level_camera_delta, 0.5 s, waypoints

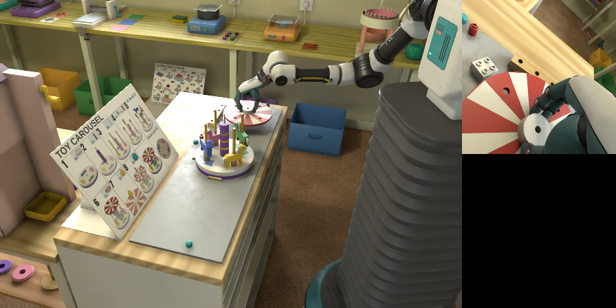R 65 779 1399, -1 100 0, -95 -1 31, 33, tips 16 21 124, 24 69 125, 6 69 125, -10 42 56, -22 42 51. Base. Camera 1652, 0 58 81, 100 0 0

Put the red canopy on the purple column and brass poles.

R447347389500512498485t500522494i498489497m501489496r500500500l500500500
